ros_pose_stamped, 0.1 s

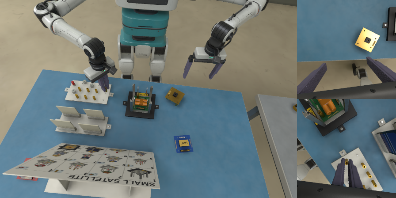R 492 -205 921, 0 0 -100, 70 -71 0, 11. L 449 269 989, 0 0 -100, 0 -100 0, 128. Base. Camera 959 -50 1603, -51 8 -86, 2 100 8
right_pose: {position: {x: 0.4916, y: -0.2052, z: 0.9205}, orientation: {x: -0.926, y: -0.378, z: 0.000, w: 0.002}}
right_gripper: {position: 0.0106}
left_pose: {position: {x: 0.4486, y: 0.2691, z: 0.9890}, orientation: {x: -1.000, y: 0.000, z: 0.000, w: 0.000}}
left_gripper: {position: 0.1280}
base: {forward: 0.0000, left: 0.0000, turn_left: 0.000}

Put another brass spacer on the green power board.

right_pose: {position: {x: 0.5050, y: -0.1748, z: 0.9510}, orientation: {x: -0.929, y: -0.371, z: 0.002, w: 0.000}}
right_gripper: {position: 0.0001}
left_pose: {position: {x: 0.4487, y: 0.2691, z: 0.9888}, orientation: {x: -1.000, y: 0.000, z: 0.000, w: 0.000}}
base: {forward: 0.0000, left: -0.0001, turn_left: 0.000}
